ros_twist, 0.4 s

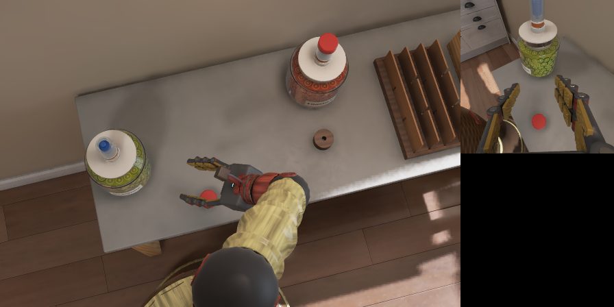R 356 -155 192, 54 51 -67, 68 -73 0, 67. Camera 96 -102 1486, 21 -12 -97, -49 -87 0

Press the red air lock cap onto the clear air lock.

twist: {linear: {x: -0.087, y: -0.075, z: -0.188}, angular: {x: 0.00, y: 0.00, z: 0.00}}
gripper: {position: 0.067}
